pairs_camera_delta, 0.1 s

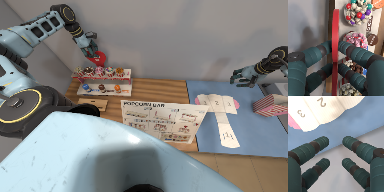R 529 -83 546, 13 26 96, -84 -49 24, 17, tips 19 -17 131, 19 17 131, -19 17 131, -19 -17 131. L -315 -262 617, 18 43 88, 0 90 -44, 0, tips 19 8 130, 19 -8 131, -19 -9 128, -19 8 128. Base. Head 27 62. Camera 682, 0 -47 -88

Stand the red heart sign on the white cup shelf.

R: position x=+0 y=+0 z=+0 rotation rx=+0.0 ry=-0.1 rz=+0.0 grip=+1 thumb thumb_x=+0 thumb_y=+0 thumb_z=+0 index index_x=+0 index_y=+0 index_z=+0 middle middle_x=+0 middle_y=+0 middle_z=+0 ring ring_x=+0 ring_y=+0 ring_z=+0 | L: position x=+0 y=+3 z=+4 rotation rx=+0.2 ry=-0.1 rz=-0.2 thumb thumb_x=+0 thumb_y=-14 thumb_z=-7 index index_x=+0 index_y=+23 index_z=-13 middle middle_x=+0 middle_y=+15 middle_z=-8 ring ring_x=+0 ring_y=-15 ring_z=-8 | base forward=+0 left=+0 turn_left=+0.0 | head pan=-0.2 tilt=+0.0
